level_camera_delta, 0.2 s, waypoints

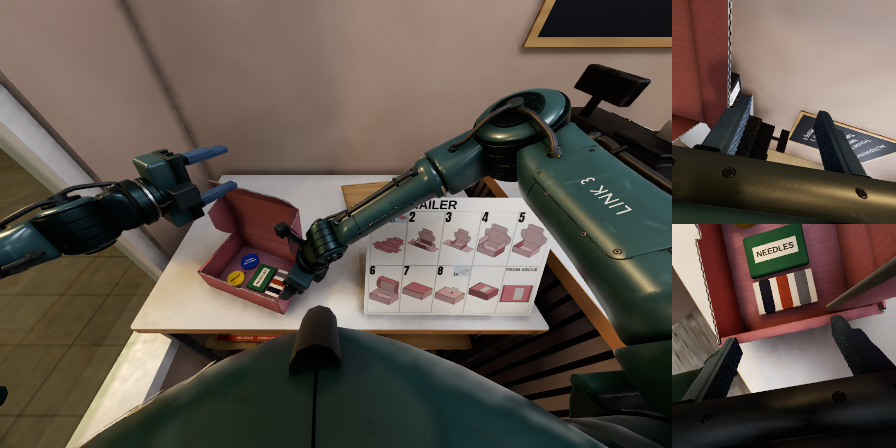R -104 494 281, -42 89 16, 35 0 94, 88. L -213 238 368, 54 14 83, 4 -99 14, 62. Base. Head -4 47. Camera 578, 0 73 69, 100 0 0

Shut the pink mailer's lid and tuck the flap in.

R501516500499500497501 L500503508500500500500 B500500500
